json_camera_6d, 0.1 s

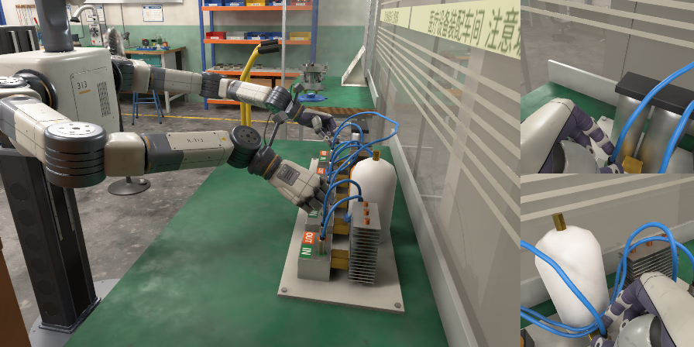R 148 58 857, 63 52 58, 54 24 -80, 2, tips 16 34 124, 16 59 124, 6 43 69, -10 40 62, -21 40 55. L 234 -102 1236, 41 87 -26, -86 28 -43, 3, tips 16 -33 124, 16 -59 125, 7 -43 70, -10 -40 61, -22 -40 56. Base. Camera 1278, 0 -92 -38
{"right": {"position": [0.148, 0.058, 0.857], "rotation": [0.558, -0.820, 0.128, 0.542, 0.244, -0.804], "gripper": 0.002, "thumb": [0.016, 0.034, 0.124], "index": [0.016, 0.059, 0.124], "middle": [0.006, 0.043, 0.069], "ring": [-0.010, 0.040, 0.062], "little": [-0.021, 0.040, 0.055]}, "left": {"position": [0.234, -0.102, 1.236], "rotation": [0.302, -0.404, -0.863, -0.859, 0.277, -0.430], "gripper": 0.003, "thumb": [0.016, -0.033, 0.124], "index": [0.016, -0.059, 0.125], "middle": [0.007, -0.043, 0.070], "ring": [-0.010, -0.040, 0.061], "little": [-0.022, -0.040, 0.056]}, "base": [0.000, 0.000, 0.000]}

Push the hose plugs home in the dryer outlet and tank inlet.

{"right": {"position": [0.145, 0.057, 0.856], "rotation": [0.559, -0.819, 0.127, 0.542, 0.245, -0.804], "gripper": 0.016, "thumb": [0.014, 0.025, 0.124], "index": [0.015, 0.068, 0.125], "middle": [0.006, 0.043, 0.074], "ring": [-0.010, 0.040, 0.065], "little": [-0.022, 0.040, 0.056]}, "left": {"position": [0.231, -0.105, 1.238], "rotation": [0.302, -0.403, -0.864, -0.859, 0.277, -0.430], "gripper": 0.016, "thumb": [0.015, -0.025, 0.125], "index": [0.015, -0.068, 0.126], "middle": [0.007, -0.044, 0.074], "ring": [-0.010, -0.040, 0.065], "little": [-0.021, -0.039, 0.058]}, "base": [0.000, 0.000, -0.001]}
